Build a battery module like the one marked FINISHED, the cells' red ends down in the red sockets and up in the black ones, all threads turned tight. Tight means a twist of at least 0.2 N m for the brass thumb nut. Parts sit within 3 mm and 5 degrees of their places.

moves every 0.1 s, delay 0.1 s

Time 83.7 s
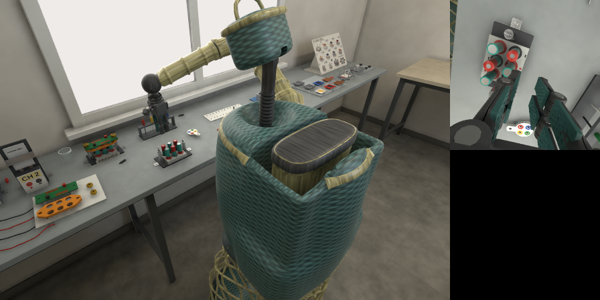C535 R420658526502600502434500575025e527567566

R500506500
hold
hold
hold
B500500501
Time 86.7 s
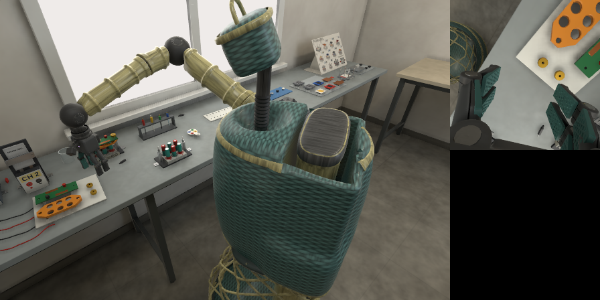C535 R365659451501600500415501553080e450569534

R457513471501513501500
R458515471501513501500
R459516471500513501500
R460517472500513501500
R462518474500512502500
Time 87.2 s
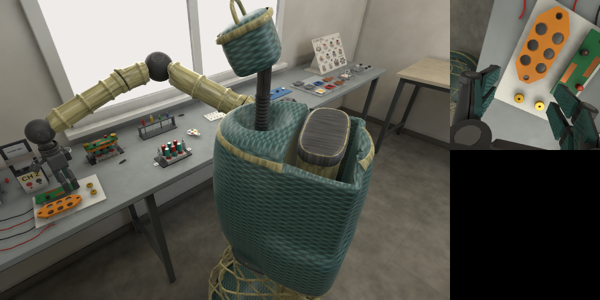C535 R341666436501600500431501573080e433578512

R467518479500510502500
R475517484500508501500
R486516491
R494515496500502501500
R499509499
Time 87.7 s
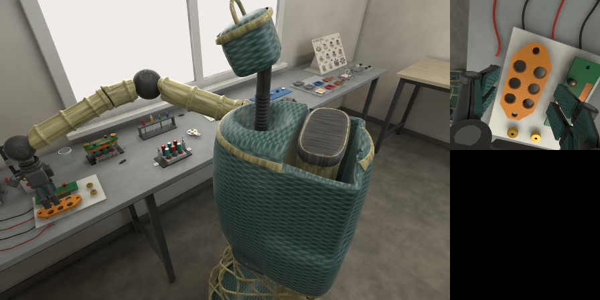C535 R328675427501600500442501581080e424590495

R500503501
hold
hold
R500507501
R500513501500500501500
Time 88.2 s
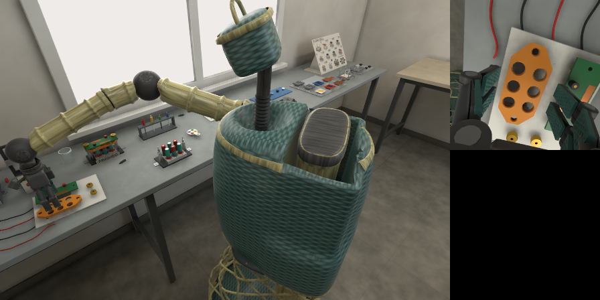C535 R328677427500600500443500582080e423591495

R501515501
R501513501
R501512501
R500511500
R500508500
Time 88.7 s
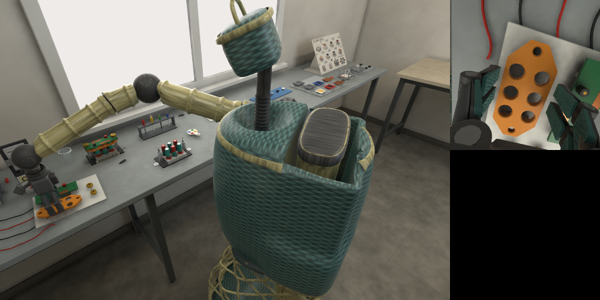C535 R328685428500600500443500582080e423595496

R500505500
R500503500
R500501500
hold
hold
hold
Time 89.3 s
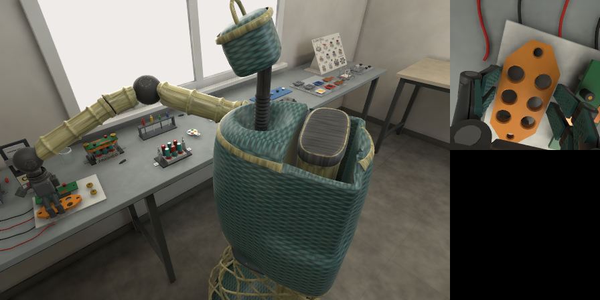C535 R328687428500600500443500582080e422596496

hold
R500500499
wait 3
R500500500500500500460
R500500500500500500460
R500500500500500500460
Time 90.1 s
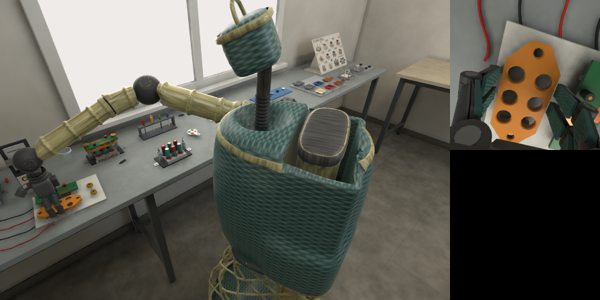C535 R328687428500600500443500582076e422596496

R500499500500500500460
R500499500500500500490
R500499500500500500490
R500494500500500500490e501494497
R500485500
R503473502
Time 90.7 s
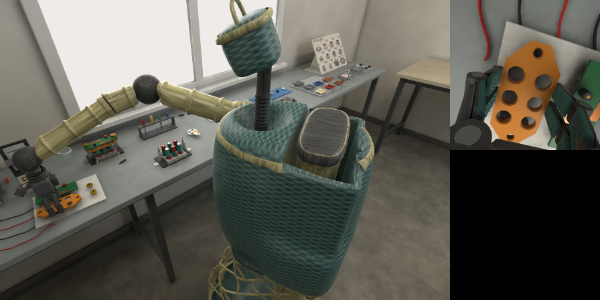C535 R328685428500600500443500582072e422595495

R509464508
R516460515500499500500
R523461520
R528464524
R532470528500499499500
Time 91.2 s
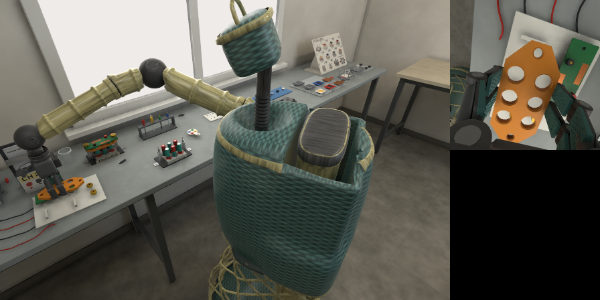C535 R336666435499600500442499581072e429582503

R535478531
R537485534500499499500
R539491536e529480540
R540496537500499499500
R540499536
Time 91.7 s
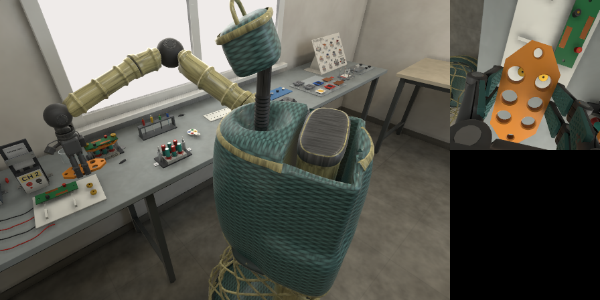C535 R356657452498600500441499580072e444569525

R539500536501499499500
R539500536
R539500535500499499500
R539501536
R540501537500499499500
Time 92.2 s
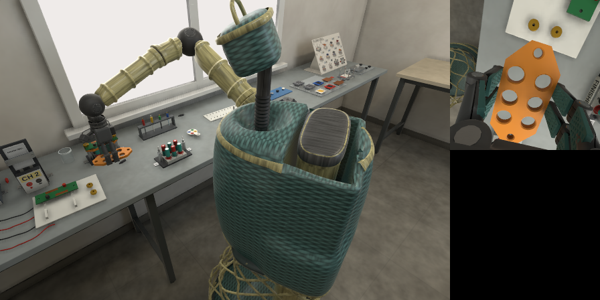C535 R378656471498600500439499579072e462563545

R540501536
R539500535
R539500535501499499500
R539501536
R539501536500499499500
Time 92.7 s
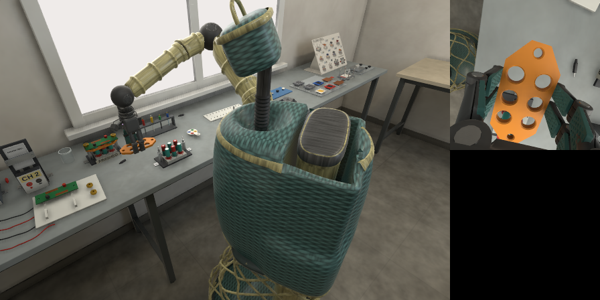C535 R399657490498600501438498578072e485562563

R539503535
R539505535500499499500
R537507534
R533509530501499499500
R528513525
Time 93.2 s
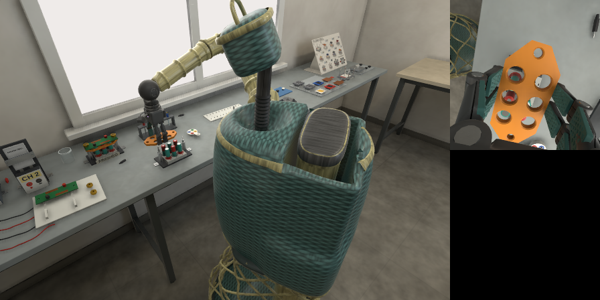C535 R421659508498600500437499577072e510567578

R518515516
R508516507
R502512501
R500506500
R500501500
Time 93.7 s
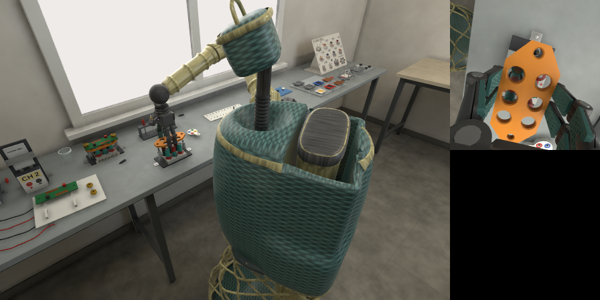C535 R427666514499600501436499577072e519572583

hold
hold
hold
R499503499
R499507499
R499510500
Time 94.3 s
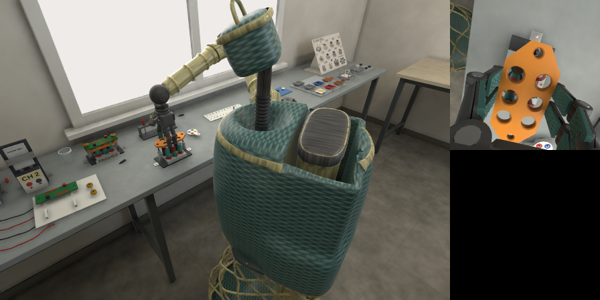C535 R427667514499600501436499577072e518572583

R500510500
R500509499499500500500
R500507499
R500506500500500500500
R500506500
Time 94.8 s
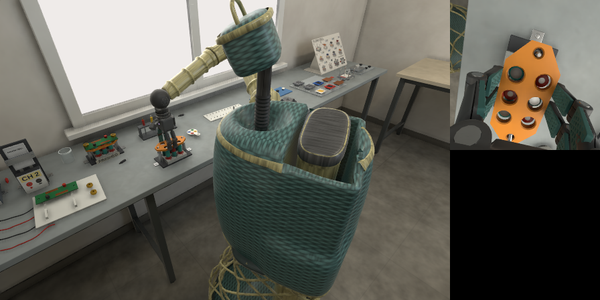C535 R427672514499600500436500577072e516574584

R500506500
R500506500
R500505499
R500504499
hold
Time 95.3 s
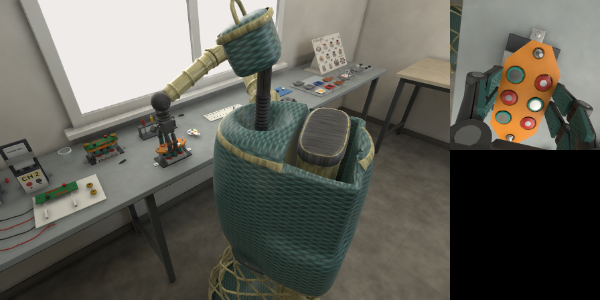C535 R427675514499600500436499577072e515575584

hold
R500500500500500500510
R500500500500500500508
hold
hold
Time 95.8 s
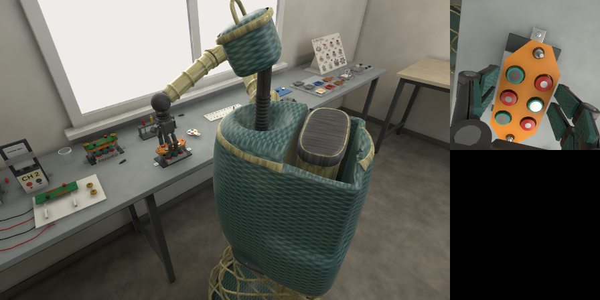C535 R427676514499600500436499577080e515575584

R500498499
R500489499
R498479499
R490471493
R478468486
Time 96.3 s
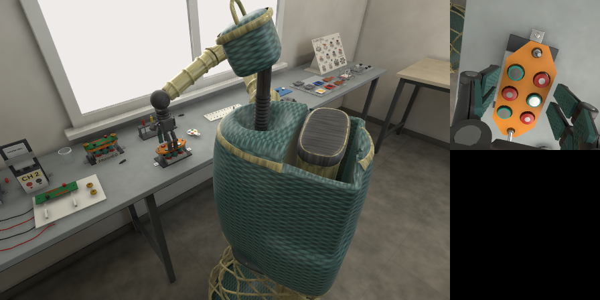C535 R427671514499600500436499577080e516573584

R465476478500501500500e468486481
R457488473e455490477
R453496471500501500500e450492474
R453497471500501500500
R453498470500501500500
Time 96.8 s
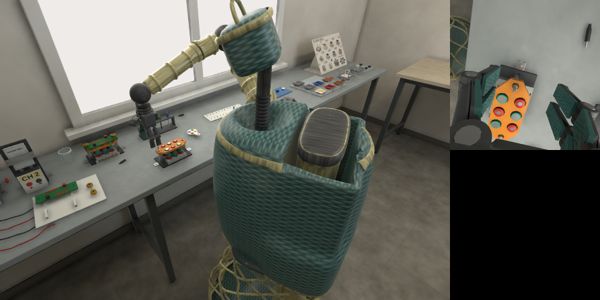C535 R408661503500600500437500578080e498566573

R453500470
R452501470500501501500
R452501470
R453500471500501501500
R453500471
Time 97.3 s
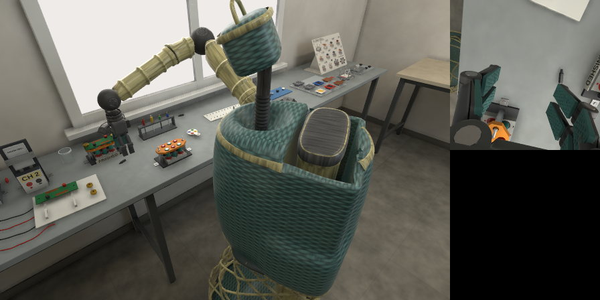C535 R381660487500600500438500579080e472566557

R452500471500501501500
R453501471
R453501471500501501500
R453501472
R453502472500501501500
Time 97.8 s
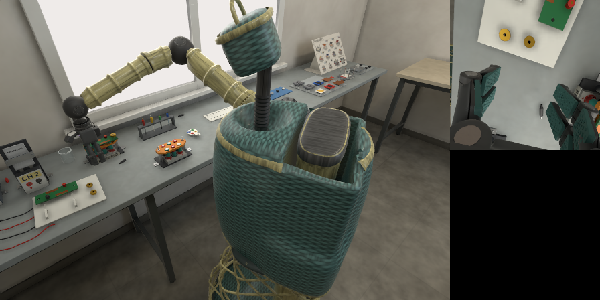C535 R355660472501600500440500580080e451571538

R453503471
R453507471500501501500
R453512472
R456520474500501501500
R460525476
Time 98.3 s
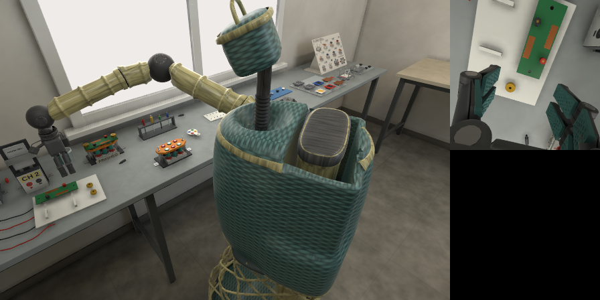C535 R330663457501600500441501581080e432583515

R468526481500501502500
R476525486
R485522492
R493518497
R498511500
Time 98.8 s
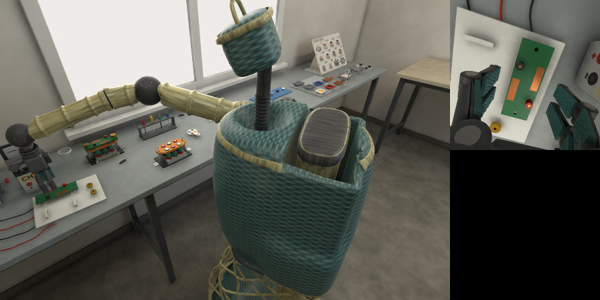C535 R314676448500600499442501581080e422599497

hold
hold
hold
R500500501
R500500502
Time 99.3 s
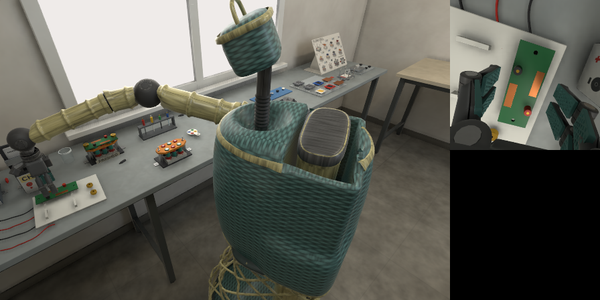C535 R313679448500600500442500581080e421600497

hold
hold
hold
R501507500500501500486
R501514500
R500517500
